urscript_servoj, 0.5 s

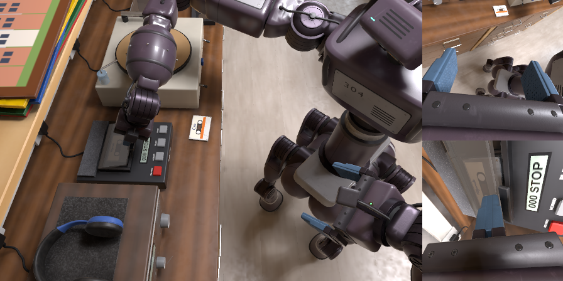R joints 89 88 -81 107 65 -69 4, 674 -434 111, 31 -30 -90, -64 64 -43, 0. L joints 74 50 -10 120 -73 85 8, 554 90 379, -5 -81 -58, -94 -17 31, 94. Torso joints 154. Camera 853 118 892, -38 -41 -83, -73 68 0
servoj([1.5455, 1.5377, -1.4174, 1.8735, 1.1348, -1.2082, 0.0741]) # right
rq_move(255) # right
servoj([1.2876, 0.8699, -0.1823, 2.0904, -1.2723, 1.4767, 0.1451]) # left
rq_move(0) # left
set_torso([0.154])

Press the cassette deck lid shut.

servoj([1.5083, 1.5146, -1.4266, 1.8698, 1.0955, -1.1818, 0.1074]) # right
